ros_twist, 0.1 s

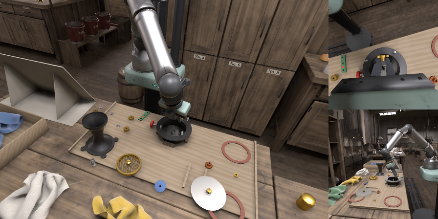R 416 328 87, -41 8 -91, 18 98 0, 13. Camera 1011 461 610, -74 -24 -62, -36 93 6

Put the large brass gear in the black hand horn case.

twist: {linear: {x: 0.010, y: 0.039, z: 0.156}, angular: {x: -0.01, y: -0.38, z: 0.00}}
gripper: {position: 0.000}
